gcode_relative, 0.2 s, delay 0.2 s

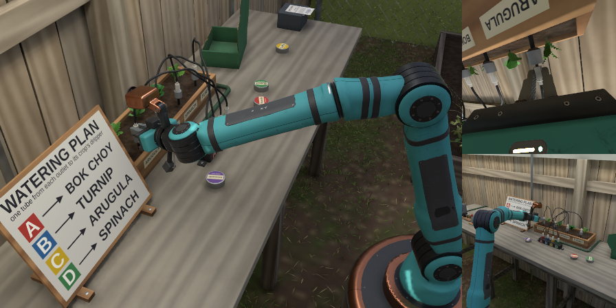R 921 281 986, 92 -25 -30, 26 97 0, 13. Camera 187 1104 1778, 36 -68 -64, -88 -47 0

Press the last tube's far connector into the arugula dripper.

G91 G1 X0.0 Y0.0 Z0.0 A0.0 B0.0 C0.0 S0.0
